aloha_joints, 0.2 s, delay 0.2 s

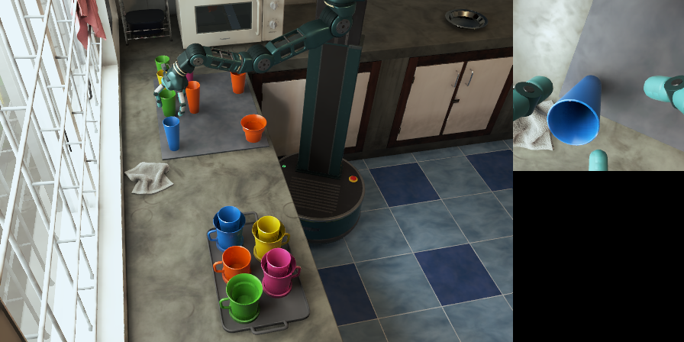R joints 52 68 47 -15 -69 -162, 472 -555 189, 5 -13 -99, -32 94 -14, 88, tips 0 -52 152, 45 26 152, -45 26 152. Torso joints 598. Base. Camera 1949 140 1375, -70 -17 -69, -25 97 1
[0.907, 1.180, 0.813, -0.261, -1.197, -2.819, 0.59, 0.000, -0.052, 0.152, 0.045, 0.026, 0.152, -0.045, 0.026, 0.152, 0.598, 0.000, 0.000, 0.000]

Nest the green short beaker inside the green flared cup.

[0.905, 1.179, 0.816, -0.263, -1.197, -2.818, 0.59, 0.000, -0.052, 0.152, 0.045, 0.026, 0.152, -0.045, 0.026, 0.152, 0.598, 0.000, 0.000, -0.181]
